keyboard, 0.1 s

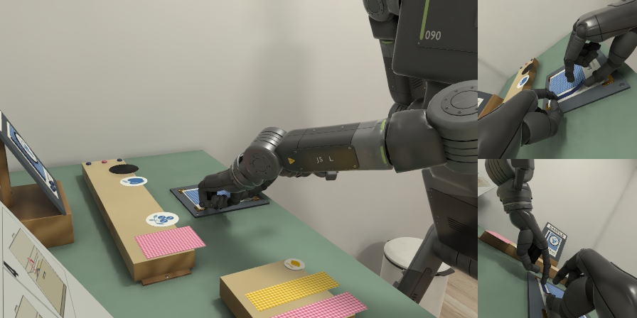R 12 370 884, -69 63 -36, -60 -78 -20, 9, tips 15 28 124, 16 61 125, 7 43 72, -10 39 63, -22 41 56. L -19 398 796, -10 99 10, 67 14 -73, 0, tips 33 -78 95, 29 -111 120, 5 -41 64, -10 -38 59, -22 -38 55. Base. Camera 402, 1 32 95, 100 -4 0

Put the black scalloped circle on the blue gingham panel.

R> d2 f1 w1 x2 thumb 1 2 0
